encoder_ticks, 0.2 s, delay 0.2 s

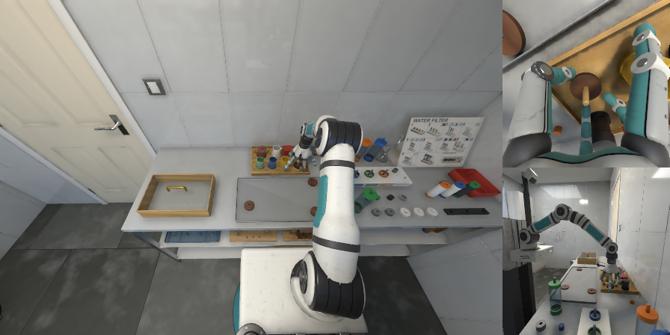R joints 10 55 74 0 50 -20, 701 -116 34, 0 0 -100, 99 17 0, 63, tips 0 -40 146, 98 -31 141, 23 32 146, -24 32 146, -96 -31 141. Torso joints 699. Base. Camera 21 185 820, 64 -1 -77, -1 -100 0
2165,2677,2892,2049,2621,1819,63,0,-40,146,98,-31,141,23,32,146,-24,32,146,-96,-31,141,699,0,0,2048

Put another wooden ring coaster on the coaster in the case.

2136,2557,3007,2048,2627,1849,66,0,-40,146,112,-36,130,24,33,146,-24,33,146,-112,-37,129,699,0,0,2048
